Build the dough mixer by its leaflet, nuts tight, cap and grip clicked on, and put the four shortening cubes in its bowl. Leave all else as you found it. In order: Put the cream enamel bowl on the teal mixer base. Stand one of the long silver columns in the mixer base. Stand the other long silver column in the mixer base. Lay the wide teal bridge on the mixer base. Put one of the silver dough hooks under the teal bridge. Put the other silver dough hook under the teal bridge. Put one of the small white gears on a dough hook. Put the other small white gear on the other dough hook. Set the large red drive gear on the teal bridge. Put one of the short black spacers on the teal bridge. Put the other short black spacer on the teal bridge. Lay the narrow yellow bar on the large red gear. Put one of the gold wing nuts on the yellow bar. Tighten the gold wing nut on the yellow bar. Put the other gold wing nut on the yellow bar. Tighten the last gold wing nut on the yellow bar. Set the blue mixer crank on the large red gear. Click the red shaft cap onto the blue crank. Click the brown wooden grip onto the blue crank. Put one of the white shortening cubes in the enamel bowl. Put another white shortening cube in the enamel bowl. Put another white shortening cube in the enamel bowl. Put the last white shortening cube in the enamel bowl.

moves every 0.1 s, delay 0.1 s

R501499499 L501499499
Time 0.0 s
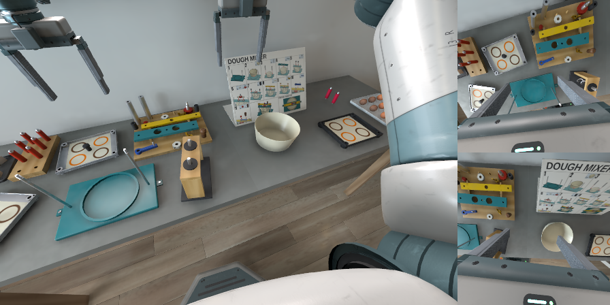C549 R515555403500600500597500525128e575501343 L398562362500600500597500525128e370508282 E485549

E510497
E535491
E568483
E593477
E601475
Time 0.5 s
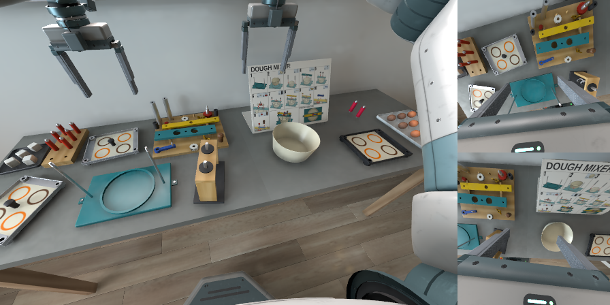C545 R554556395500600500600500503128e599503324 L430563381500600500600500503128e385510310 E498545

E587479
E557486
hold
hold
hold
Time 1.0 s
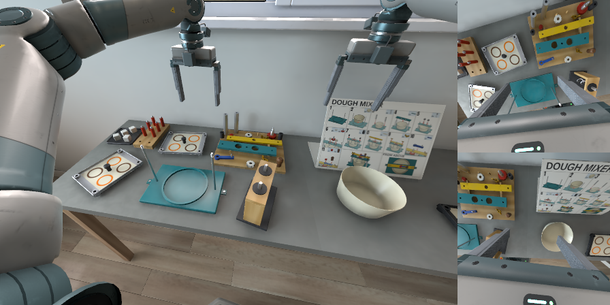C541 R602558372500600500596500472128e623504290 L480565396500600500596500472128e415511342 E516541

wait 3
B500500501
B501504509
B503510523
B505517539
L494501501 B506523553
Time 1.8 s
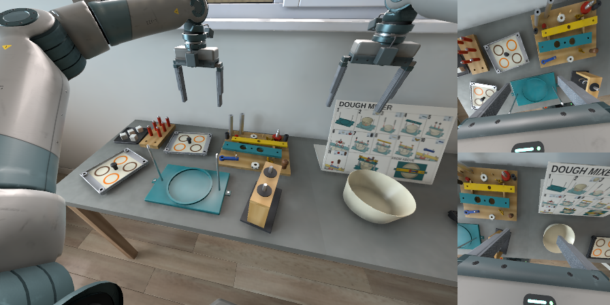C541 R602558372499600500596501472128e620505293 L480564396499600500596501472128e411511342 E516541

B507528563
B507530568
R499498497 B507530569
B507528565
B506524556
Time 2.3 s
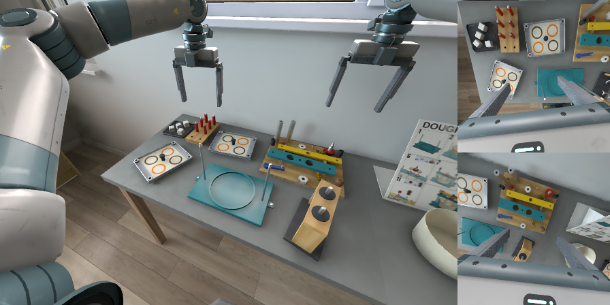C541 R602558371500600500596500472128e621504292 L480565396500600500596500472128e411511340 E516541

B505518543
B503511529
B501505513
hold
hold
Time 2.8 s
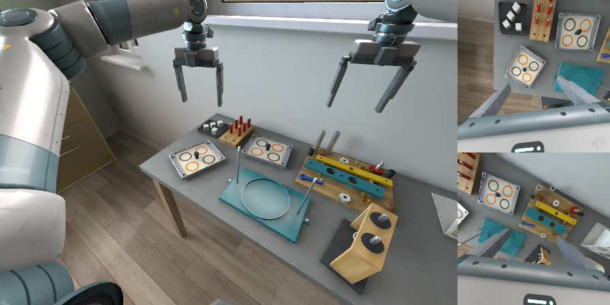C541 R603558371500600499596499472128e625504288 L481565395500600500596499472128e417511341 E516541

hold
hold
hold
hold
hold
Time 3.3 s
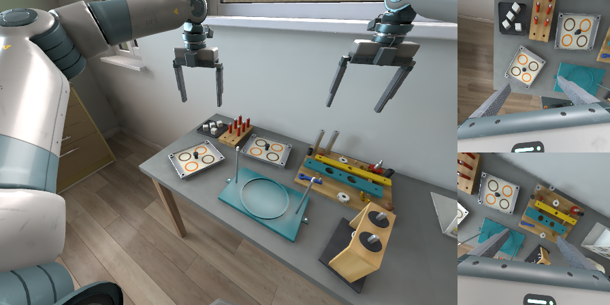C541 R602558371500600500596500472128e624504289 L480565396500600500596500472128e416511342 E516541

hold
R504501494500501500500 L496499500
R508504488500502499500 L490499502
R518508478500505499500 L479499506
R526512468500507498500 L469499509
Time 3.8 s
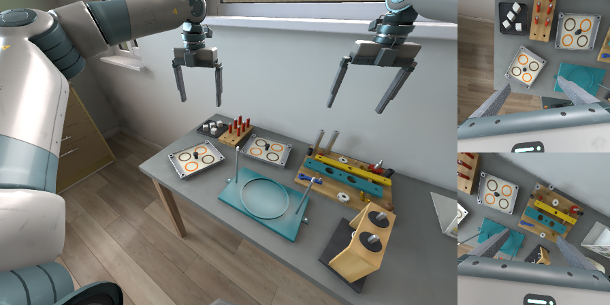C541 R604559369501600500596499471128e627505287 L478565396500600500596500472128e414512341 E516541

R535515458499509498500 L460499512
R540517452499510498500 L455499514
R542519449499511498500e539507458 L456499513
R543520448498511498500 L463499511
R543520447498511498500 L473499508
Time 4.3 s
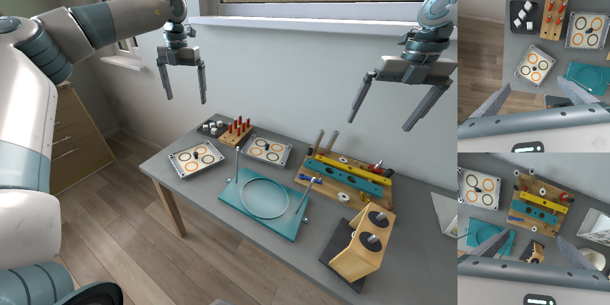C541 R619566352504600499591496458128e644507269 L462565402500600500596500472128e406515339 E516541

R543519448498511498460 L482499505
R543519448498511498460 L490499502
R543519448498511497460e527514456
R543519447498511497460e525515455
R543519447498511497460e523517455
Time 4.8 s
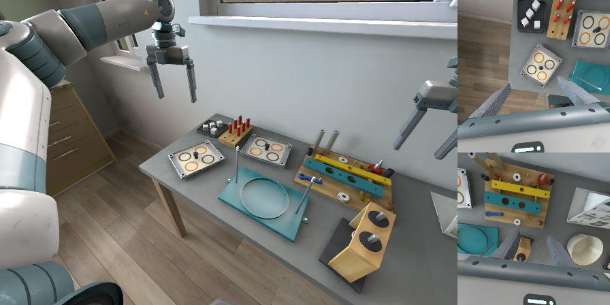C541 R637575331507600496583492444058e657513249 L456565404500600500596500472128e404516339 E516541

R542519447498511498482e521519455
R542520448497511498500
R542521449497511498500
R542522449497512498500
R541524449498512498500
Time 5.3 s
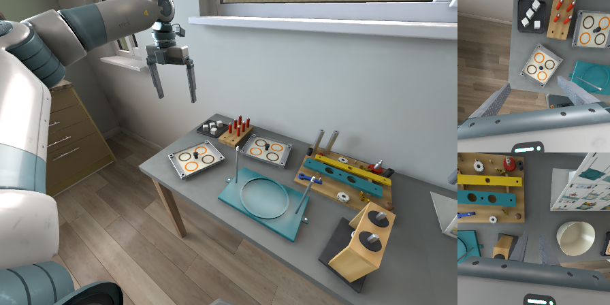C541 R655583309509599492572488432029e665523229 L456565404500600500596500472128e404516339 E516541

R540526449498511498500
R539528451497511497500
R538531452497511497500
R535536455497511498500
R532540460498511498500
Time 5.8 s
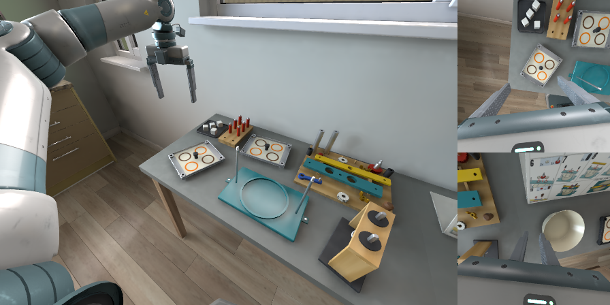C541 R671595289510599487560484421029e669536211 L456565405500600500596500472128e404516339 E516541

R524542470498509498500e501518479
R515540480498507498500e501513490 Le504496501
R506531490e501510499
R502522495
R500511498500501500500
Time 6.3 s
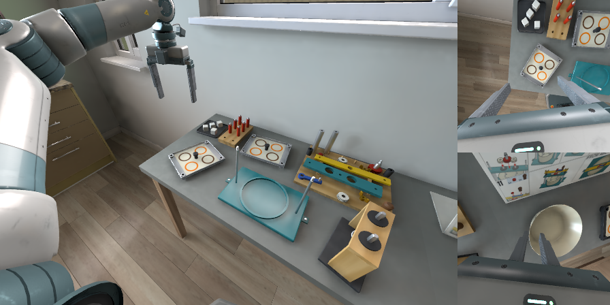C541 R679612279510598483551480416029e669543205 L456565405500600500596500472128e404515339 E516541

R499504499
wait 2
R499499499
hold
R499498499 L498499499
R498498499
hold
L498499499
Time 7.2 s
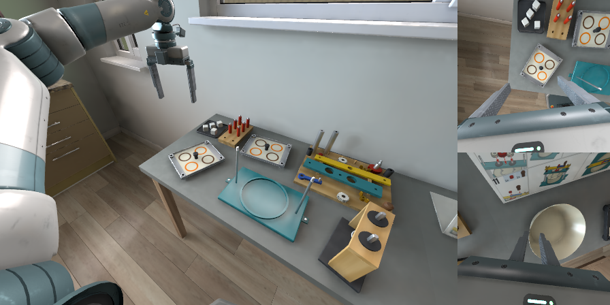C541 R679614279510598483550481416029e669544205 L456565405500600500596500472128e404515339 E516541

hold
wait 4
R499504499
R499510499
R498518499
R498524499
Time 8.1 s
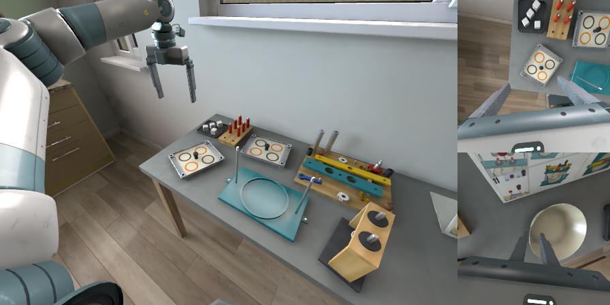C541 R679616279510598483550481416029e670544205 L456565405500600500596500472128e404515339 E516541

R498527499
R499527499
R499522499
R499515500
R499507500
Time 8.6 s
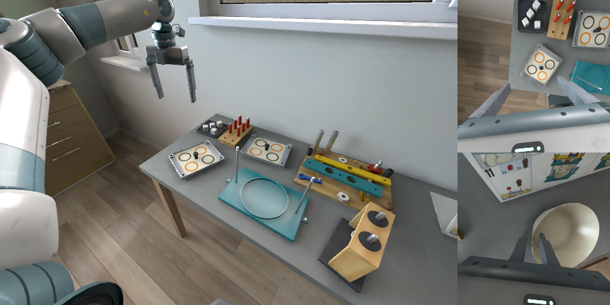C541 R679627279510598483550480416029e670546206 L456565405500600500596500472128e404515339 E516541

hold
R499500499
hold
R499499499500500499470
hold
hold
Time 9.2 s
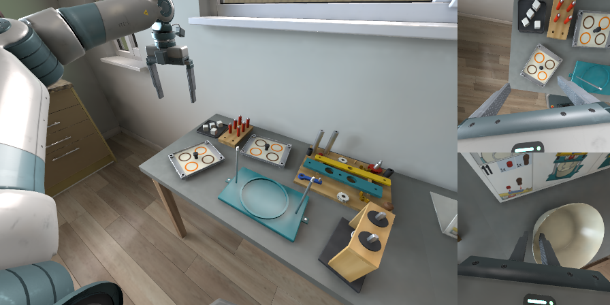C541 R679628279510598483550480416015e670546206 L456565405500600500596500472128e404515339 E516541

hold
hold
hold
R499492499
R499484500
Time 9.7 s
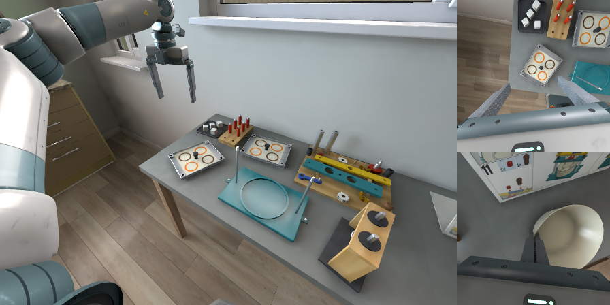C541 R679628279510598483550481416002e670546206 L456565405500600500596500472128e404515339 E516541

R496469502500501500500
R491456505499502500500
R481447514499504499500
R471445524499505499500
R462448532499505499500 L498500499
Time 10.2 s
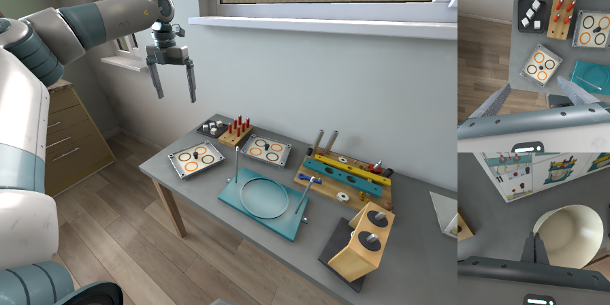C541 R674612283509598483546481413002e669543209 L455565405500600500596500472128e403515339 E516541

R456453537499505500500
R452459539499505500500
R451462540499505500500
R450465542500505499500e488469554
R449468544500505499500e484468557
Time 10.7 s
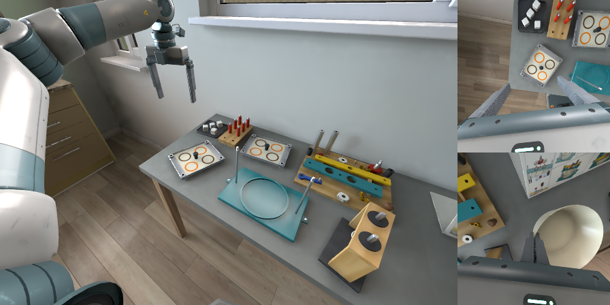C541 R655595300507598482539481410002e667531228 L455565404500600500596500472128e403515339 E516541

R449471544500505499500e481469558
R448473545499505500500e477471560
R448475546499505500500e474474560
R448477546499505500500e471476559
R448479547500505499500e468479559
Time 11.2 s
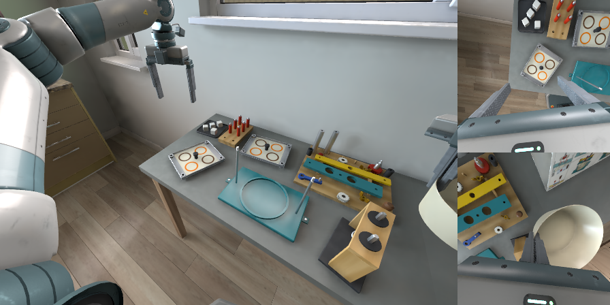C541 R634584319506598482532481407002e659519251 L455565404500600500596500472128e403514338 E516541

R447480547500505499500e464480559
R447482547500505499500e461484559
R447484547499505500500e458486558
R447486547499505500500e455489557
R446487547500505500500e452491555
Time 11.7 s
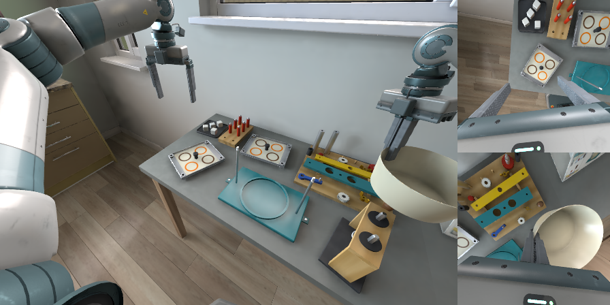C541 R613578339504598481524480405002e644512273 L455565404500600500596500472128e403514338 E516541

R445489547500505499500e449494552
R444490545500506500500e446497551
R444491544500506500500e443499550
R442491542500505500500e440501547
R441492540500505499500e437503545
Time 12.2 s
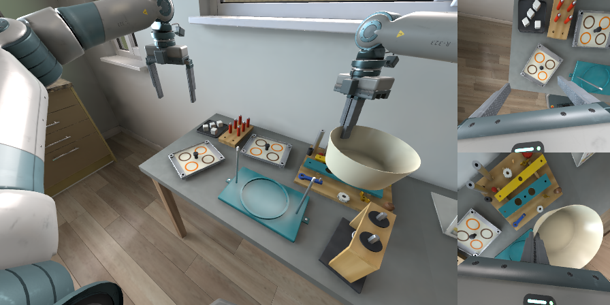C541 R590574359503598481516481403002e622510293 L455565404500600500596500472128e404514338 E516541

R438494535500505499500e436505541
R435496528499506500500e437506536
R433498520500505500500e441506530
R433504509500505500500e449506524
R436513499500505500500e460508518
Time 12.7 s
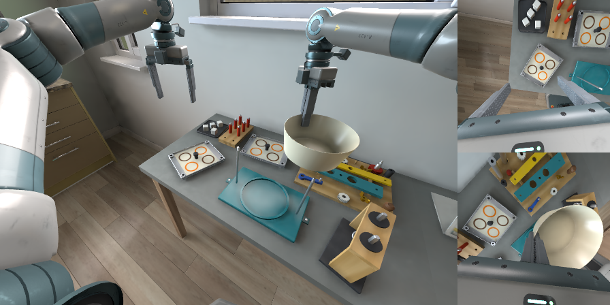C541 R563574371502598481508481402002e599511307 L456565404500600500596500472128e404514338 E516541

R444527489499505500500e474512514
R454541484499505500500e486519512
R467554483499505501500e495525512
R477562484498505501500e499530511
R486567488498506501500
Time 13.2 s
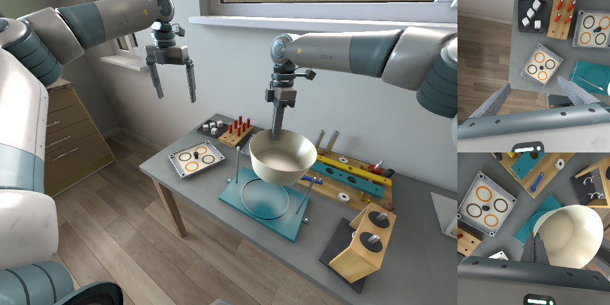C541 R544591367500598482500482402002e595517311 L456565404500600500596500472128e404514338 E516541

R492568490498505500500
R495562493499505500500
R498553495
R500538496499502500500
R501525497
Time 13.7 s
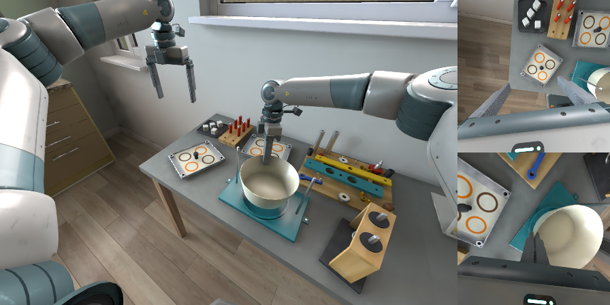C541 R541617365499598481494481402002e596530314 L456565404500600500596500472128e404514338 E516541

R501512498
hold
hold
R500498498498500501500
hold
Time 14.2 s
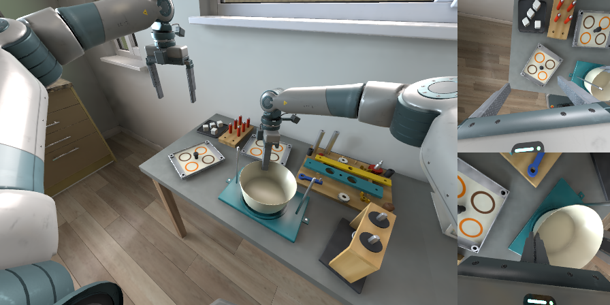C541 R541621365499598481494481402002e596533314 L456565404500600500596500472128e404514338 E516541

hold
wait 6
R502498497
hold
hold
hold
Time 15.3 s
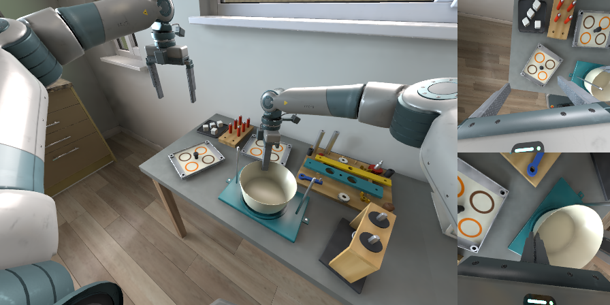C541 R541621364498598480494480402002e596533314 L456565404500600500596500472128e404514338 E516541

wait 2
R502498498
R502500498
R502502498
R501504498
R501505498
R501505498
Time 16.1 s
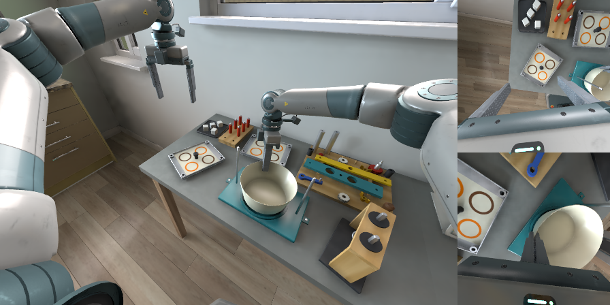C541 R542622364498598481494480402002e597534314 L456565404500600500596500472128e404514338 E516541

R501505498
R500503498
R500501498
hold
hold
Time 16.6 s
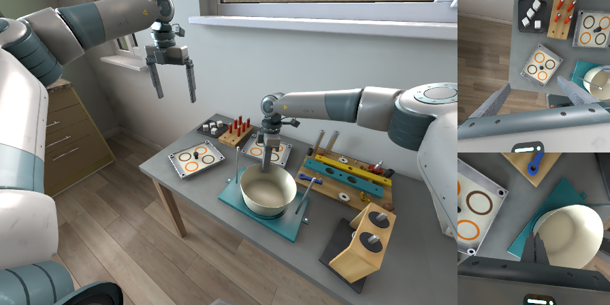C541 R542624364499598480494480402002e596535315 L456565404500600500596500472128e404514338 E516541

hold
R501499498500501500522
hold
hold
hold
hold
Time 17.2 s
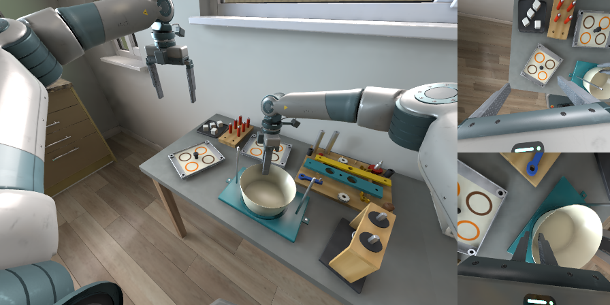C541 R542624364498598481493480402024e597535315 L456565404500600500596500472128e404514338 E516541

hold
hold
R500492500
R501484502
R501470505500499500500e492486500
R503459507500497499500e489479499
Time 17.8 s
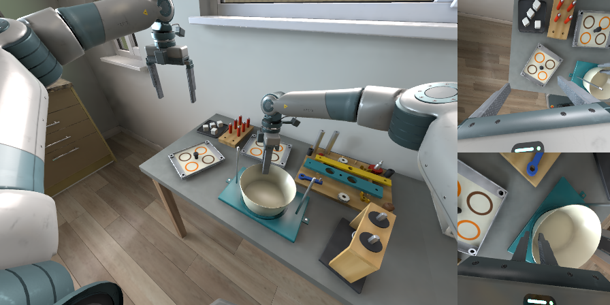C541 R542622365498598480493480402024e596533315 L456565404500600500596500472128e404514338 E516541

R511452513501491497500
R522450517503485496500
R535455523504480495500
R545461527505478494500
R552467529505477494500
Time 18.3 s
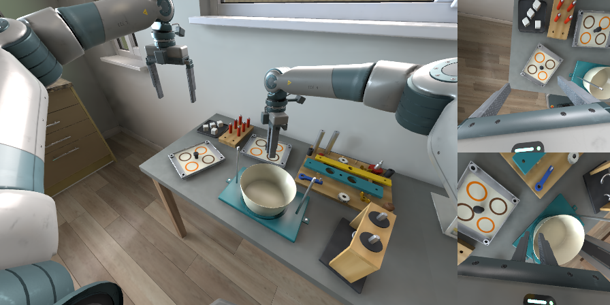C541 R549603372506598484510483402024e594523313 L456565404500600500596500472128e404514338 E516541

R555472530505476494500
R557475531506476495500
R557479531506476495500
R559482532507476495500
R559485532507476495514
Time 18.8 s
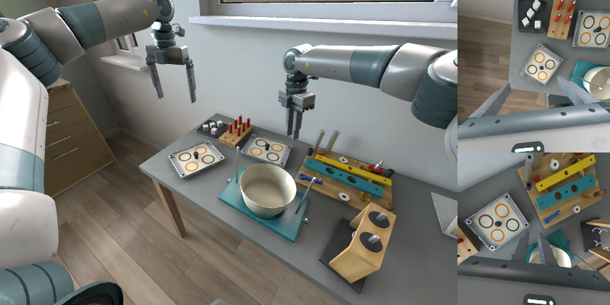C541 R572592385517599495542489410024e598520311 L456565404500600500596500472128e404514338 E516541

R559488533508476496500
R559491533508476497500
R559497532508476497500
R558504531508476498500
R554513530508477498500
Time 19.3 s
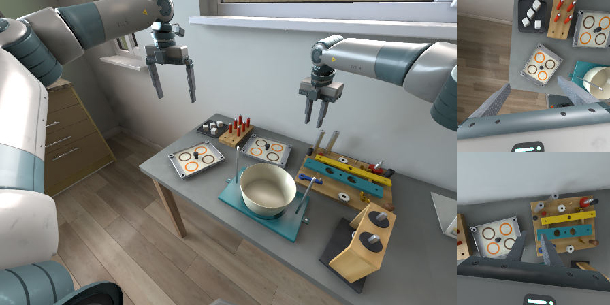C541 R596589400520597512570495428038e606523308 L456565404500600500596500472128e404514338 E516541

R548520527508479499500
R535525520506482499500
R524525513505486499500
R512523506
R506518502502496500500e502511500
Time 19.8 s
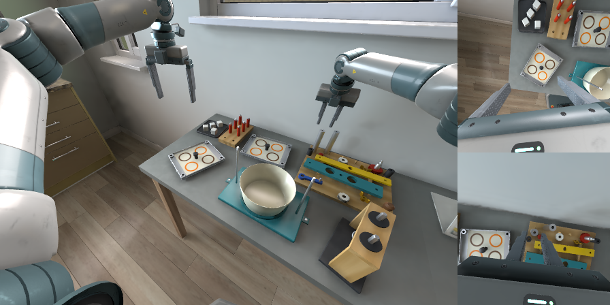C541 R612598409516595525586499449038e613531307 L455565404500600500596500472128e403514338 E516541

R502511500
R500504499
hold
hold
R500499498
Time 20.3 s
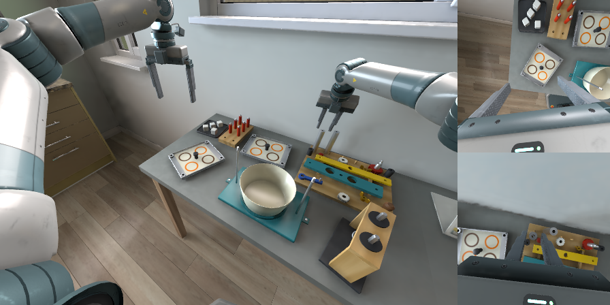C541 R613602410515595526587500451038e614532307 L455565404500600500596500472128e404514338 E516541

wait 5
R501505498
R501511499
R501520499
R501524499
R500523499
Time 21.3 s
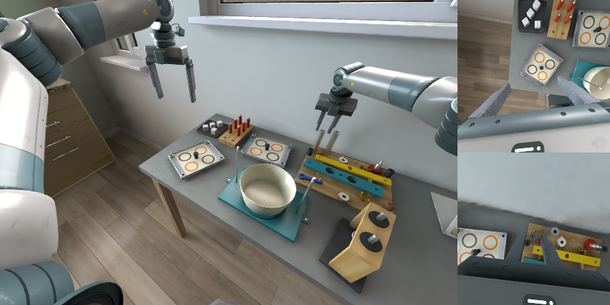C541 R613607410515595526587500451038e614535307 L455565404500600500596500472128e404514338 E516541

R500517498501500500500
hold
R501503498
hold
hold
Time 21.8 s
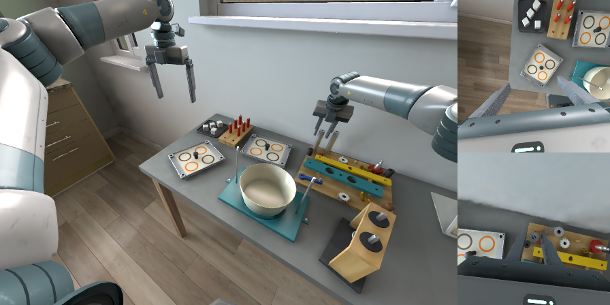C541 R613612410515595527587500451038e615537307 L455565404500600500596500472128e404514338 E516541

hold
R500499498500500500473
hold
hold
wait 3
R500492498
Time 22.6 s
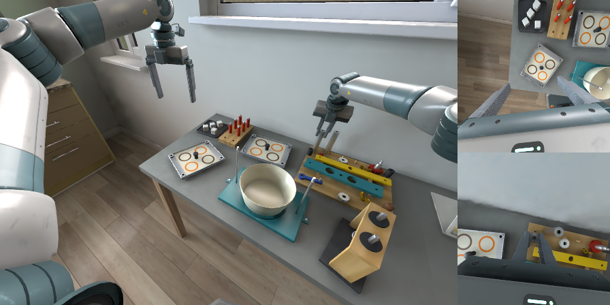C541 R613612410515595527587500451023e615537307 L455565404500600500596500472128e404514338 E516541

R500484498
R498469497
R495457495
R484448490500501500500
R472446484
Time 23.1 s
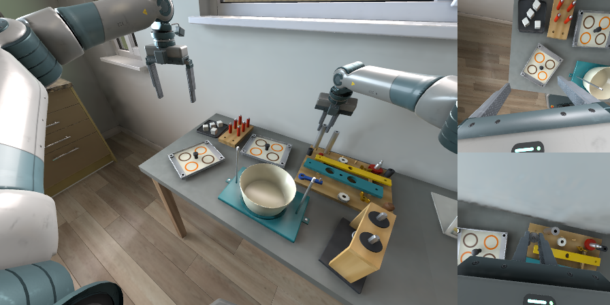C541 R611600409515595527587500451023e614531306 L455565404500600500596500472128e403514338 E516541

R460449478
R452454474500501500500
R447460471
R444465470500502500500e489469494
R442469469e486471496
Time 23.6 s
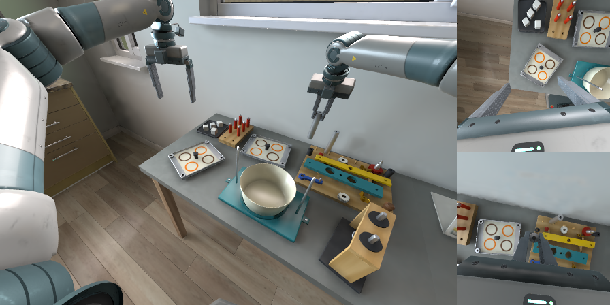C541 R592581400516595527586500449023e614516302 L455565404500600500596500472128e404514338 E516541

R441471468e483472497
R441472468499501501500
R441473468
R441472468500501501500
R441472468500501500500
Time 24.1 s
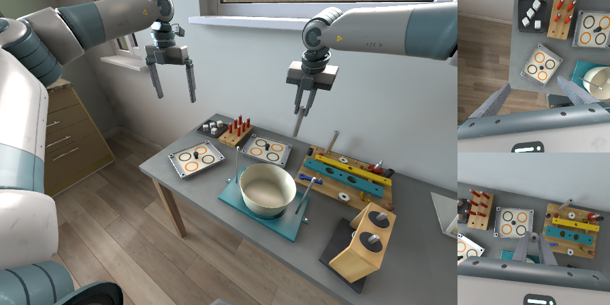C541 R567570387517595527585500448023e607504300 L456565404500600500596500472128e404514338 E516541

R441472468
R441471469500501500500
R441472469e464477500
R440474468500502501500e462478499
R440478467e461480499
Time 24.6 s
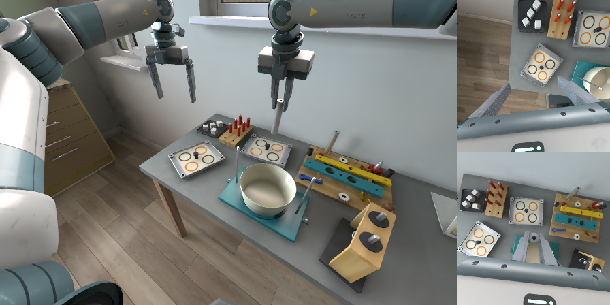C541 R542559375517595527584500446023e594493299 L456565404500600500596500472128e404514338 E516541

R441484468e460484501
R446492471500501500500
R454499474
R466504480
R478505486
